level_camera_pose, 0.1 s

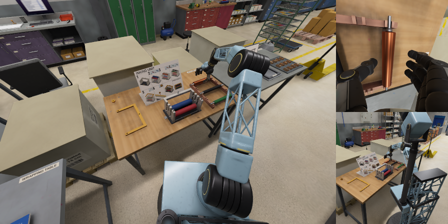R 340 671 971, -17 94 30, -45 -35 82, 78, tips 0 -52 176, 30 50 178, 0 50 178, -30 50 178. Base. Head 3 52. Camera 769, 0 79 62, 100 0 0
R585668493483594530455465582078t500500500i500500500m500500500r500500500 B500500500 E500500

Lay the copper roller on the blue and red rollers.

R587670494483594530455465582075t500503500i500496500m500497500r500497500
